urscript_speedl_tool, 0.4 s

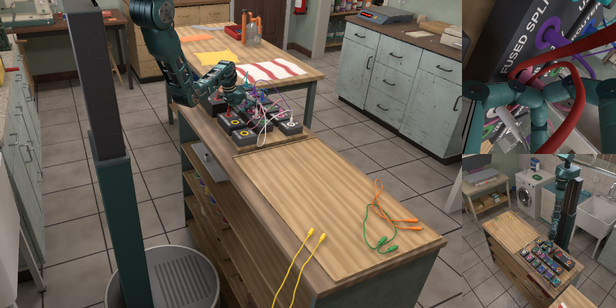R 102 749 1565, 67 63 40, 54 -78 31, 2, tips 0 -4 133, 12 7 136, -8 5 134. Base. Camera 1717, 1 54 84, 100 -1 0

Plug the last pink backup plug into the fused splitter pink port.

speedl(in_tool([-0.001, -0.002, 0.000, 0.00, 0.00, 0.00]), a=5)
rq_move(254)
set_thumb([0.000, 0.006, -0.005])
set_index([-0.005, -0.003, -0.008])
set_middle([0.004, -0.002, -0.006])
set_base([0.000, 0.000, 0.000])
